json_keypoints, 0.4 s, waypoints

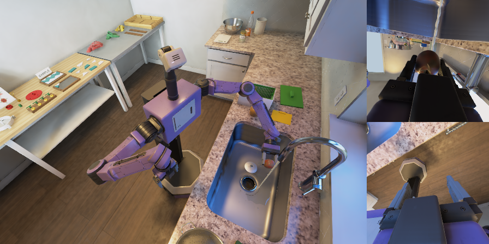R 324 -334 1160, 0 0 -100, 0 -100 0, 94. L 656 165 957, 41 -89 -22, 91 41 2, 56. Base. Camera 639 -481 1945, -48 43 -76, 73 68 -7
{"right": {"points": [323.9, -334.4, 1279.5, 323.9, -277.4, 1159.6, 324.0, -391.4, 1159.5]}, "left": {"points": [607.0, 271.8, 983.1, 690.4, 180.9, 957.8, 620.9, 149.6, 956.1]}, "base": [0.0, 0.0, 0.000]}

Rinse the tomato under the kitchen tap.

{"right": {"points": [323.5, -334.9, 1279.5, 323.5, -277.8, 1159.5, 323.5, -391.8, 1159.4]}, "left": {"points": [611.5, 278.7, 978.3, 694.1, 188.3, 952.0, 629.7, 157.7, 951.7]}}
